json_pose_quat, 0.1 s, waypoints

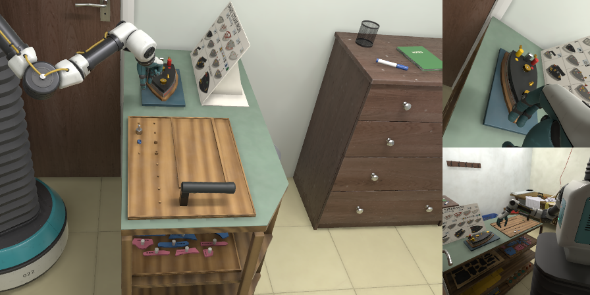R 476 -391 125, 1 -1 -100, 77 64 0, 28, tips 15 26 124, 24 69 125, 6 69 125, -10 40 65, -21 39 59. Base. Camera -347 -1559 979, 58 54 -61, 74 -66 13
{"arm": {"position": [0.476, -0.391, 0.125], "rotation": [0.008, 0.422, 0.906, -0.002], "gripper": 0.028, "thumb": [0.015, 0.026, 0.124], "index": [0.024, 0.069, 0.125], "middle": [0.006, 0.069, 0.125], "ring": [-0.010, 0.040, 0.065], "little": [-0.021, 0.039, 0.059]}, "base": [0.000, 0.000, 0.000]}

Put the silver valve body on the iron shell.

{"arm": {"position": [0.421, -0.454, 0.125], "rotation": [0.006, 0.340, 0.940, -0.001], "gripper": 0.031, "thumb": [0.015, 0.023, 0.124], "index": [0.024, 0.070, 0.126], "middle": [0.006, 0.070, 0.125], "ring": [-0.011, 0.040, 0.066]}}
